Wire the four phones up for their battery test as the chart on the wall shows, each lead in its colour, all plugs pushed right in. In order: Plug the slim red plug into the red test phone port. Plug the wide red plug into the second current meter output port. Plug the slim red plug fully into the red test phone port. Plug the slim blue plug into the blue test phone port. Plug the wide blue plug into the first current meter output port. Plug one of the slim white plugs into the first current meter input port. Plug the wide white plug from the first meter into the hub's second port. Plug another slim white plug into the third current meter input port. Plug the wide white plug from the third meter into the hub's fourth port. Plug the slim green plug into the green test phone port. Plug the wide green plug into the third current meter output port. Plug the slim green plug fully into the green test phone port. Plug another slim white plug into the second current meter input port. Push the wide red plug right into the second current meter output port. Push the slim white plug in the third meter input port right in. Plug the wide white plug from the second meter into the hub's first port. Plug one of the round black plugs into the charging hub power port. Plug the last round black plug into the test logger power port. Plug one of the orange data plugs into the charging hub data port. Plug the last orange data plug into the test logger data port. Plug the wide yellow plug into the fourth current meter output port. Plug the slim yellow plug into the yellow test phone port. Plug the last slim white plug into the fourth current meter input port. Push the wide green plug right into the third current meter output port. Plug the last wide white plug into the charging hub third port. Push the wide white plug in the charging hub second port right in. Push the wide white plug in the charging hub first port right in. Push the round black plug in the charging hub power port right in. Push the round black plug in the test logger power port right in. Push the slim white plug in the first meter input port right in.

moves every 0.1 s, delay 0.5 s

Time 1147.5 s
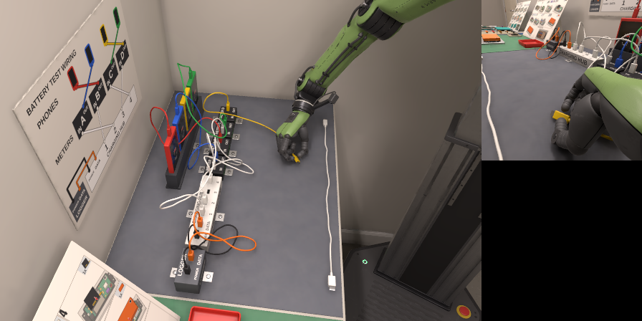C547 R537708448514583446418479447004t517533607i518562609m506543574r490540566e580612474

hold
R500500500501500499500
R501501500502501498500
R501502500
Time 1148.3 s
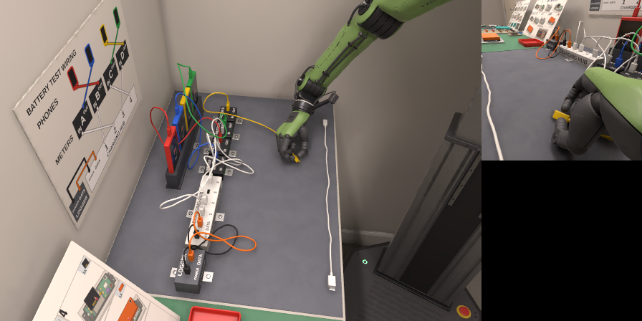C547 R537708448515583447418481447003t517534607i518561608m506543574r490540566e580612474

R500501500504502496500
R500501500506502495500
R500501500507503494500
R500501499506504494500
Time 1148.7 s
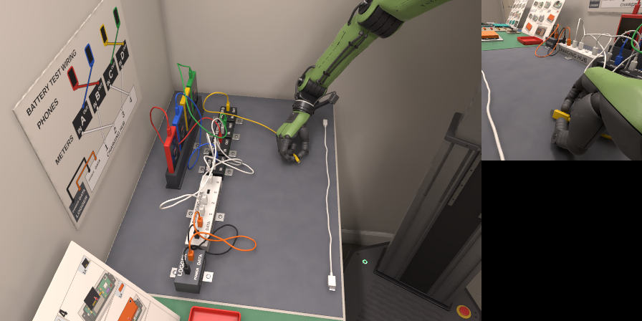C547 R538708448515583447417482447003t517533607i518561608m506543574r490540566e580611475

R500500499506504494500
R499500500506505494500
R500500500506505494500
hold
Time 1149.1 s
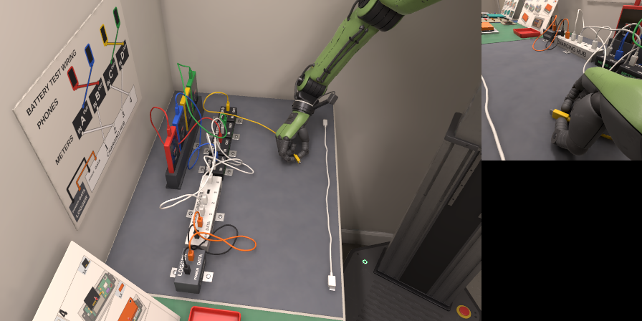C547 R538709448519586452415490449003t517534607i518561608m506543574r490540566e580609477

R500500500501501499500
hold
hold
Rt500499500i500501500
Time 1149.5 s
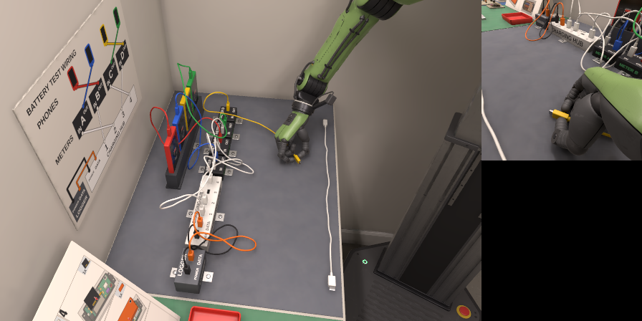C547 R538709448524588458411503455003t517534607i518561608m506543574r490540566e579604481

R499500500498498502500t500498500
R497500499496497504500
R498500499497498503500i500501500
hold
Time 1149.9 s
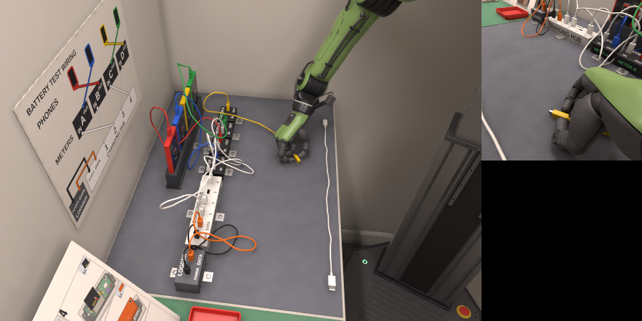C547 R538709448525588460410505456003t517534607i518561608m506543574r490540566e578602482

hold
R500499500
hold
Rm499497499
